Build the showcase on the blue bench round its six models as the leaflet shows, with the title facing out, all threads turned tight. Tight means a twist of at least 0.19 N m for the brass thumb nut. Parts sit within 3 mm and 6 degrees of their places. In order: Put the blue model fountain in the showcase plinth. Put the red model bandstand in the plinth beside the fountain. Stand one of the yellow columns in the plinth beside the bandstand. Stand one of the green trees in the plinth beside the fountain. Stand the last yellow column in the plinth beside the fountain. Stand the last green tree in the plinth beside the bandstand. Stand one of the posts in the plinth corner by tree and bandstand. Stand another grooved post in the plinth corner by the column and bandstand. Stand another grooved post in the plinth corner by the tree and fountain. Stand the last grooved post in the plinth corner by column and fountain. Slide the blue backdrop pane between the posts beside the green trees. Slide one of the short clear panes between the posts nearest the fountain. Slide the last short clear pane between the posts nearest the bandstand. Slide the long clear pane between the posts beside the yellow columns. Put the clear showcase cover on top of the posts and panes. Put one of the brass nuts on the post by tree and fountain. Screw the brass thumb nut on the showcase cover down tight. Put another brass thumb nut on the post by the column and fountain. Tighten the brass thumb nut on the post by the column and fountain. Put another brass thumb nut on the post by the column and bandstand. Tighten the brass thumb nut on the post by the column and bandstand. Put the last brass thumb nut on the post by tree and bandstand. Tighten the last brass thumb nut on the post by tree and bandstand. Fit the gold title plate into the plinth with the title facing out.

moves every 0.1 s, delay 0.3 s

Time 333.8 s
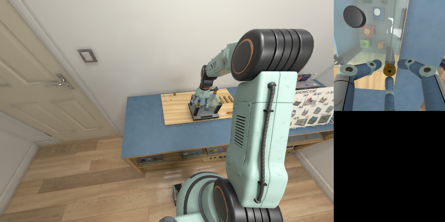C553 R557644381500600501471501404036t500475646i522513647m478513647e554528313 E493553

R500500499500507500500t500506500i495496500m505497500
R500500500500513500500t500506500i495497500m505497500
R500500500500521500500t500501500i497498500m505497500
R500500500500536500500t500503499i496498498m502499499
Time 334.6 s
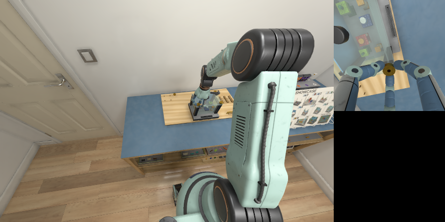C553 R557644381500600500424500435020t500482647i516508647m485510647e554528313 E493553

R500499500500557500500
R500499500500557500500m515487490
R500500500500558499500
R500499500500557499500
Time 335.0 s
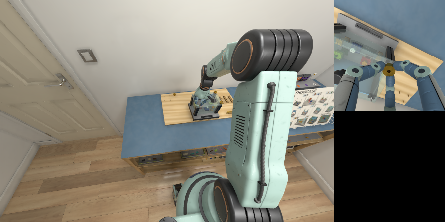C553 R557645381500600500401500515018t500483646i515508647m486510646e554528313 E493553

R500499500500557500500
R501499500500557500500
R501499500500558500500
R500500499500556500500m515486490
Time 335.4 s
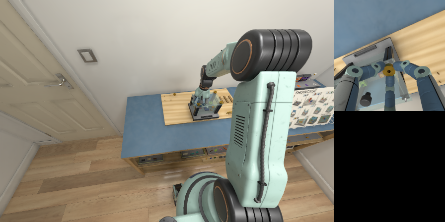C553 R557645381500600500447500585018t500483646i514508646m486510646e554528313 E493553

R500499499500556500500
R500499499500557500500
R500499499500557499500
R500499499500558499500
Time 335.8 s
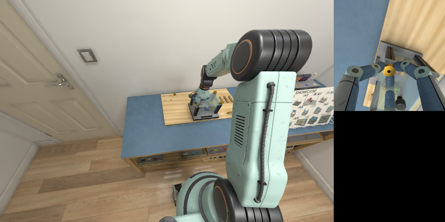C553 R557645381500600499530501595018t500483646i514509647m486510646e554528313 E493553

R500500499500557500500
R500499499501556500500
R499499499500557499500
R499499499500558499500
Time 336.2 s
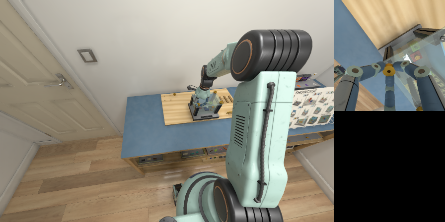C553 R557645381499600500592501540018t500483646i514509646m486509646e554528313 E493553

R499499500500557500500m515485490
R499499500500556500500
R499499500500558499500
R499499500500557499500
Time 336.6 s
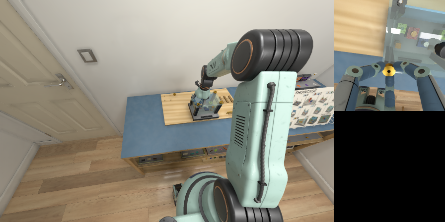C553 R557645381500600500590500457018t500483646i514509647m486509646e554528313 E493553

R499499500501554500500
R499499500501533500500
R499499500500511500500
hold
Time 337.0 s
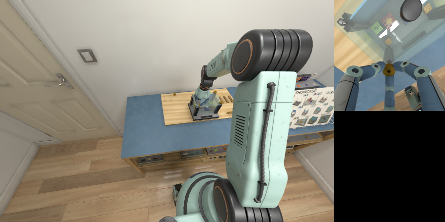C553 R557645381500600500527500404018t500483646i514509647m486509646e554528313 E493553

hold
R499499500500498500500t500507497i491494496m508492496
R499499501500492500500t500501500i499500500m501500500
R499499501500474500500t500498500i502501500m498501500
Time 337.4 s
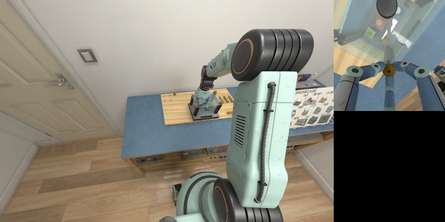C553 R557645381500600500517500401018t500483646i514509647m486509646e554528313 E493553

R499500500500455500500t500496499i503502499m497502499
R500500500500446500500t500495499i503501499m497502499
R500500500500445500500t500497500
R500500500500446500500i502501500m498501500
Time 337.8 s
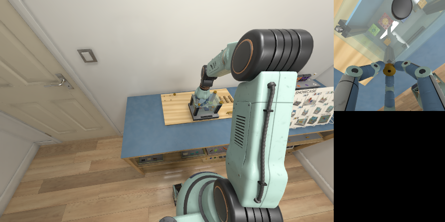C553 R557645381500600500552500414023t500480647i517511647m484510647e554528313 E493553

R500500500500445501500i502500500
R500500500499445501500m499500500
R500500500500444500500
R500500500500444500500
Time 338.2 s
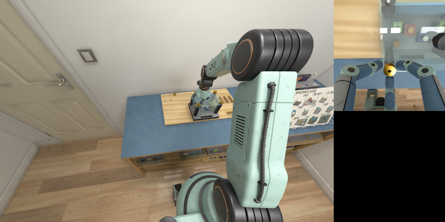C553 R557645381500600500598500480029t500477647i519512647m481512646e554528313 E493553

R500500500500444500500
R500500500500446500500
R500500500500445501500
R500500500499445501500
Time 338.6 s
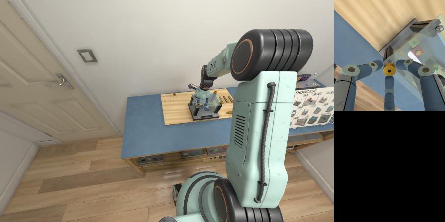C553 R557645381500600500581500559030t500477647i520511647m481512646e554528313 E493553

R500500500499446500500
R500500500500446500500
R500500500500445500500
R500500500500446500500
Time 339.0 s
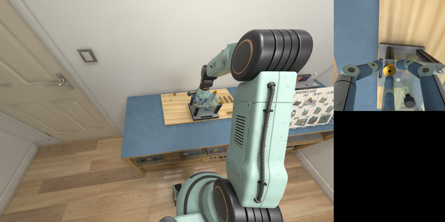C553 R557645381500600499510501599030t500477647i520511647m481512646e554528313 E493553

R500500500500446501500
R500500500500445501500
R500500500500446500500
R500500500500445500500
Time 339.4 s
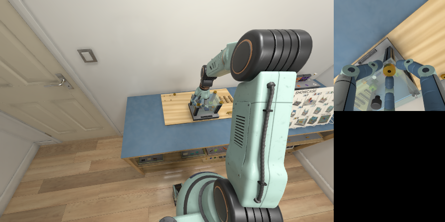C553 R557645381500600500433500575030t500477647i520511647m481512646e554528313 E493553

R500500500500445500500
R500500500500445500500
R500500500500445500500
R500500500500445500500
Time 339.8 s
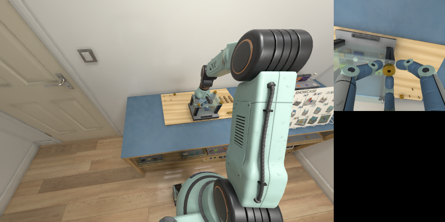C553 R557645381500600500400500502030t500477647i520511647m481512646e554528313 E493553

R500500500500446500500
R500500500500445500500
R500500500500449500500
R500500500500467500500
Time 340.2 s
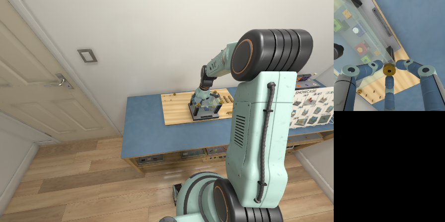C553 R557645381500600500431501428030t500477647i520511647m481512646e554528313 E493553

hold
hold
R500500500499500500500
hold
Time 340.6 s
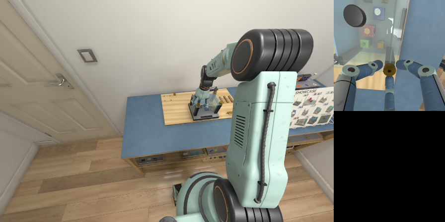C553 R557645381500600501474501404030t500477647i520511647m481512646e554528313 E493553

R500500500500500500500
Rt500505500i496498500m504498500
R500500500500501500500
R500500500500503500500t500505500i496498500m504498500
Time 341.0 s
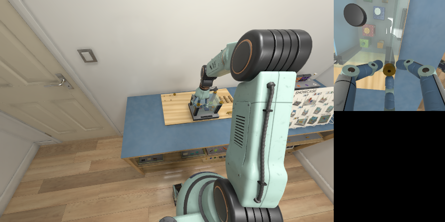C553 R557645381500600500474500404030t500477647i520511647m481512646e554528313 E493553

R500500500500505500500t500500499i496498500m504497500
R500500500500507500500i498499500m504497500
R500500500500512500500t500506498i494496497m505496497
R500500500500520500500t500512496i487493493m511493493
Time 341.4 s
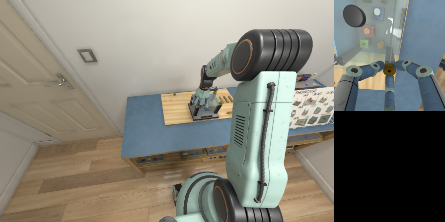C553 R557645381500600500470500405022t500481647i517510647m484510647e554528313 E493553

R500500500500536500500m511493493
R500500500500550500500
R500500500500556500500t500510495i486494493m512491493
R500500500500557499500t500511495i484494492m513490492
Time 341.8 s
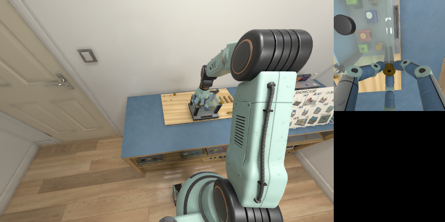C553 R557645381500600500440500420019t500483646i516508646m486510646e554528313 E493553

R500500500500557499500t500513494i482493491m515489491
R499500500500556500500i482493490m516489490
R500500500500557500500
R500500500500557499500
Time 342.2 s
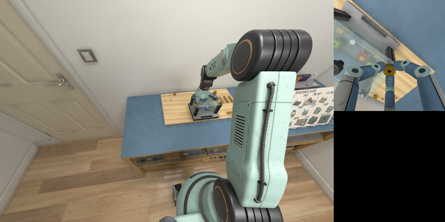C553 R557645381500600500400500492018t500483646i515508646m486510646e554528313 E493553

R500500501500558499500
R500500501501557500500
R500500500501557500500
R500500500500557500500
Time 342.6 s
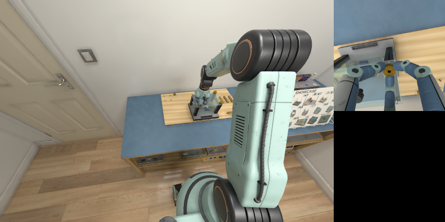C553 R557645381500600499429501570018t500483646i515508646m486510646e554528314 E493553

R500500501500557500500
R500499500500558500500
R500499500500557500500t500514493i482494491
R500500500500558499500
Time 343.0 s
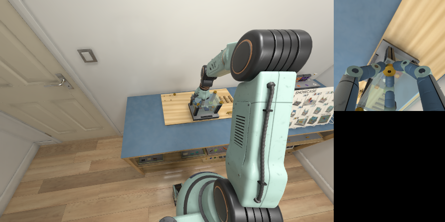C553 R557645381500600500508500600018t500483646i515508646m486509646e554528313 E493553

R500500500500557499500
R501500500501557500500i482494491m515489491
R501499500501557500500
R500499500500557500500m516489490
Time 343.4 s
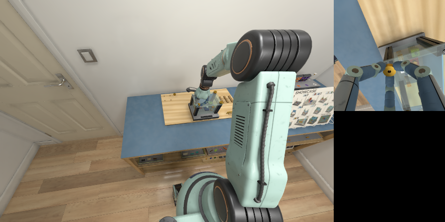C553 R557645381500600500580500559018t500484646i515508646m485510646e554528313 E493553

R500500499500557500500
R500500499500557499500
R500500499500557499500
R500500499500557500500
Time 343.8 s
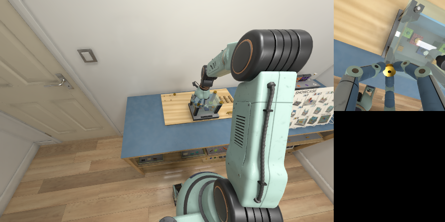C553 R557645381499600501597501477018t500484646i515509646m485509646e554528313 E493553

R500499499500558500500
R500500499500553500500
R499500499500534500500
Ri483494491m517490490
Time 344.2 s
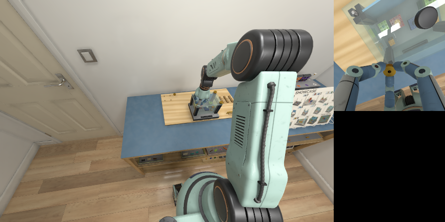C553 R557645381500600501546501411018t500484646i515509646m485509646e554528313 E493553

hold
hold
R499499499500498500500t500507497i491497496m509495496
R499499499500493500500t500499500i499500500m500499500
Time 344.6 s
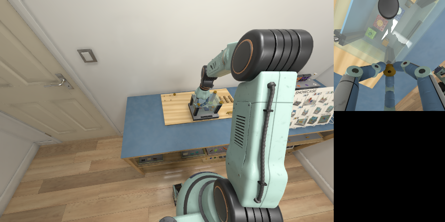C553 R557645381500600501518501402018t500484646i515509646m485510646e554528313 E493553

R499500499500474500500t500498500i502501500m498501500
R500500499499455500500t500496500i503502500m496502500
R500500500499447500500
R500500500500446500500
R500500500500445501500t500499500i502501500
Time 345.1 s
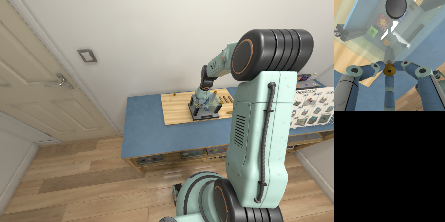C553 R557645381500600501544501410023t500481646i516510647m483510647e554528313 E493553

R500500500500445501500t500499500
R500500500500445500500t500499500
R500500500500445500500t500499500
R500500500500445501500m499500500
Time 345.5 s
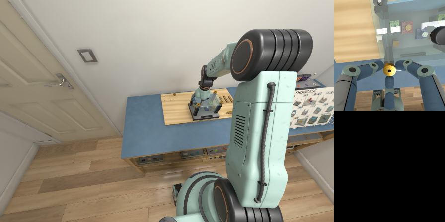C553 R557645381500600500595500470028t500479646i519511646m481512647e554528313 E493553

R500500500500445501500t500499500
R500500500500444500500
R500500500500445500500
R500500500500446500500
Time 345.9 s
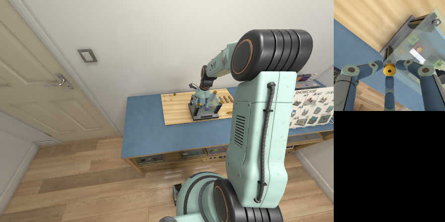C553 R557645381499600500586500551029t500478646i519512646m480512647e554528313 E493553

R500500500500446500500
R500500500499445500500
R500500500499445500500
R500500501500445500500
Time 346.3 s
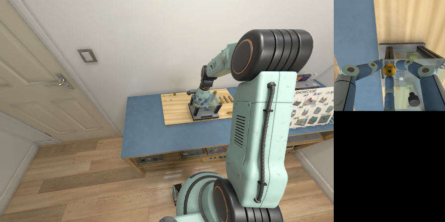C553 R557645381500600500521500598030t500477646i519512647m480512647e554528313 E493553

R500500501500446501500
R500500500500445501500
R500500500500444500500
R500500500500445500500
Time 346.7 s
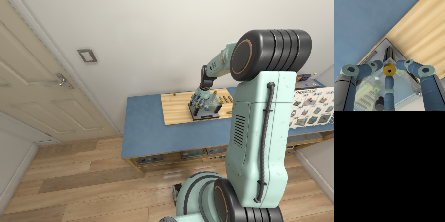C553 R557645381500600500442500582030t500477646i519512647m480512647e554528313 E493553

R500500500500445500500
R500500500500445500500
R500500500500445500500
R500500500500445500500
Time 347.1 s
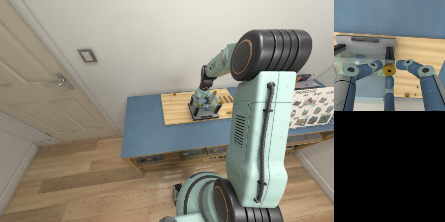C553 R557645381500600500401500512030t500477646i519512647m480512647e554528313 E493553

R500500500500445500500
R500500499500445500500
R500500499500449500500
R500500500500469500500
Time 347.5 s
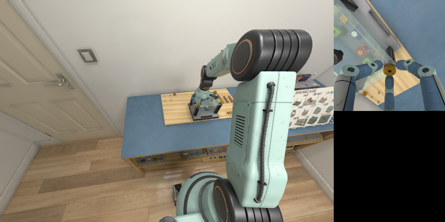C553 R557645381500600500424501435030t500477646i519512647m480512647e554528313 E493553

R500500500500489500500
hold
R500500500500500500500
hold
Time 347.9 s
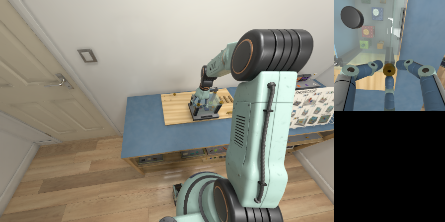C553 R557645381500600501473501404030t500477646i519512647m480512647e554528313 E493553

Rt500504500i496497500m504497500
R500500500500501500500
R500499500500503500500t500504500i496497500m504497500
R500499500500505500500t500504500i496497500m505498500
R500500500500507500500t500499500i498499500m505498500
R500500500500512500500t500504498i493497497m507496497
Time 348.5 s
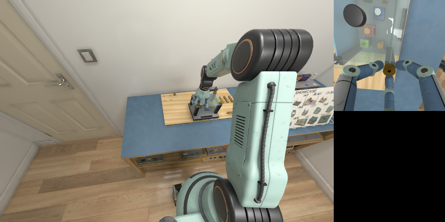C553 R557645381500600501472501404023t500480646i517510647m483510647e554528313 E493553

R500500500500520500500t500510495i487493492m512492492
R500500500500535500500t500515493i481491489m517489489
R500500501500550500500t500513494
R500500501500556500500
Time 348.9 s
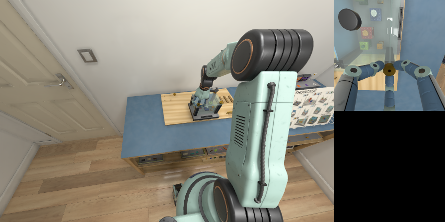C553 R557645381500600501458501409021t500481646i516508647m485509647e554528313 E493553

R500499500500558500500i482493490m515488490
R500499500500557500500
R500500500500558499500
R500500501500557499500
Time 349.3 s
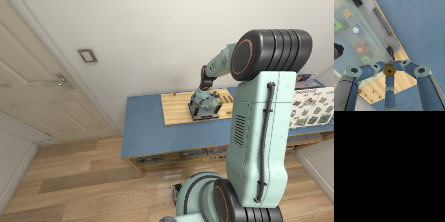C553 R557645381500600500408500461018t500483646i515507646m486510646e554528313 E493553

R500499501500557500500
R500499500500557500500i481494490m515488490
R500500500500557500500
R500500500500557500500
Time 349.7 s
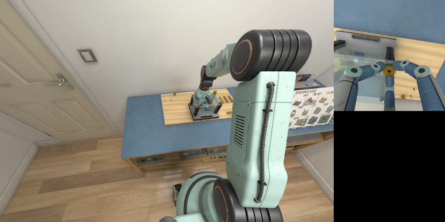C553 R557645381501600500411501545018t500482646i515507646m486509646e554528314 E493553

R500499500500557499500
R500499500500558499500
R500500500501558500500
R501499500501556500500
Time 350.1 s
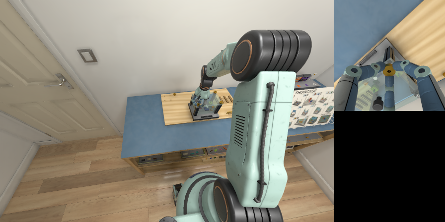C553 R557645381500600499475501597018t500483646i515507646m485509646e554529314 E493553

R501499500500556500500i482495491m516487490
R500500500500558500500
R500499500500557500500
R500499499500557499500
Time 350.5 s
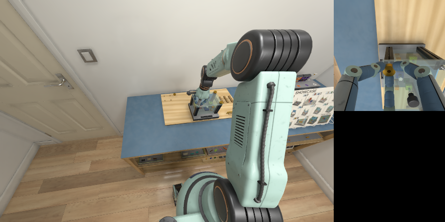C553 R557645381500600500558500582018t500482646i514507646m485509646e554528313 E493553

R500500499500557499500
R500499499500556500500
R500499499500557500500
R500500499500557499500
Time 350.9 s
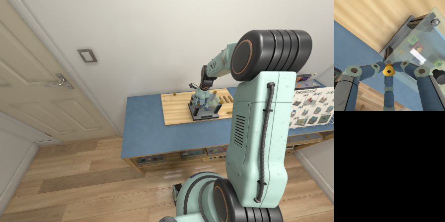C553 R557645381500600500600500509018t500483646i514509646m484508646e554528313 E493553

R499500499500557499500
R499499499500558500500i484492491m517489489
R499499500500553500500
R499500500500533500500
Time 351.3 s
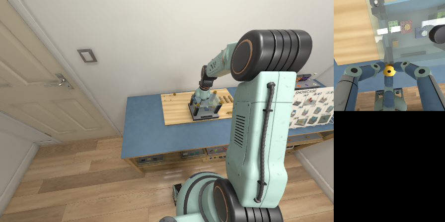C553 R557645381500600500572500431018t500483646i514509646m484508646e554528313 E493553

hold
R499499500
R499499500500500499500
hold
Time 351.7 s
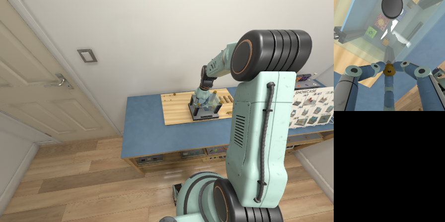C553 R557645381500600500518500402018t500482646i514508646m485508646e554528314 E493553

hold
R499499500500498501500t500509496i487495493m513492493
R499499500500493501500t500503499i495498498m505497498
R499499500500474500500t500499500i501500500m499500500
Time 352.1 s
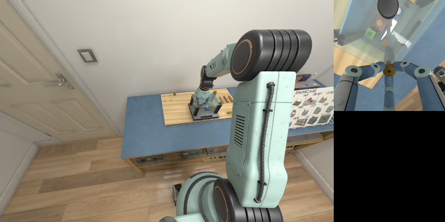C553 R557645381501600500518500402018t500482646i514508646m485508646e554528313 E493553

R499500500500455500500t500497500i503501500m497501500
R500500500500446500500t500497500m498502500
R501500500500445501500
R500500500500445501500m499501500
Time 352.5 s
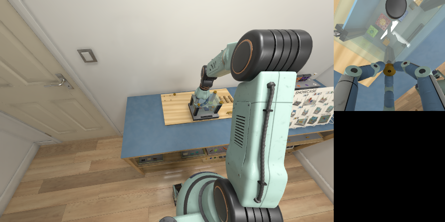C553 R557645381500600500544500410022t500481646i516510647m483508647e554528313 E493553

R500500500500445500500i502501500m498501500
R500500500500445500500t500499500
R500500500500445500500m499501500
R500500500500445500500
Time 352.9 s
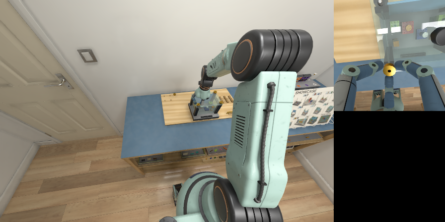C553 R557645381500600500596500472026t500479646i518510646m481510647e554528313 E493553

R500500500499445501500m500501500
R500500500499445501500t500499500
R500500500500445500500
R500500500500445500500
